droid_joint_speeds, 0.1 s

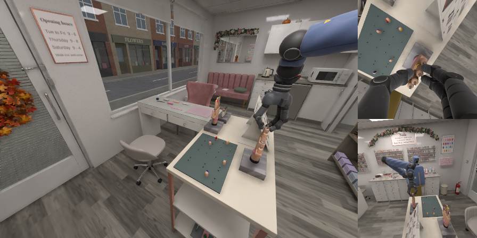R joints 139 29 -130 101 -70 38 -129, 764 -207 1102, 0 1 -100, 22 -97 -1, 17, tips 0 -20 177, 15 18 178, -15 20 179. Torso joints 568. Camera 142 26 1412, 83 30 -47, 34 -94 0

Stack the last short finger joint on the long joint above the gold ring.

[0.00, 0.00, 0.00, 0.00, 0.00, 0.00, 0.00, 0.88, 0.000, 0.000, 0.000, 0.000, 0.000, 0.000, 0.000, 0.000, 0.000, 0.000]
